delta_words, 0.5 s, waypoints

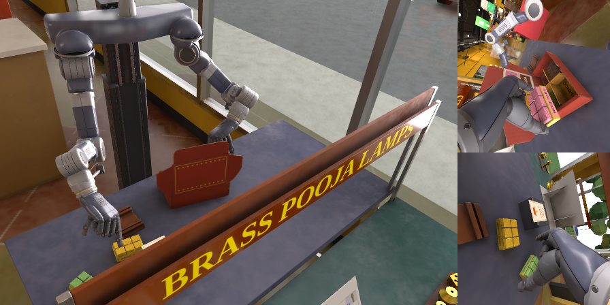R -312 868 705, -12 91 -39, 95 0 -31, 72, tips 15 -12 123, 15 106 124, 6 43 74, -10 40 66, -21 39 60. L 24 823 1073, 11 91 -40, 90 8 42, 61, tips 15 5 125, 15 -96 126, 6 -46 63, -10 -43 56, -22 -42 51. Base. Camera 963, 4 60 80, 100 -7 0

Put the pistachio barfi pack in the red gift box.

R left 21 down 24 near 113 cw 14i500500500m500500499r500500499l499500499 L left 115 down 12 near 85 tipnear 1 cw 2 tipleft 2 close 15t500488502i500507501m500500500r500500500l500500500 B500500500
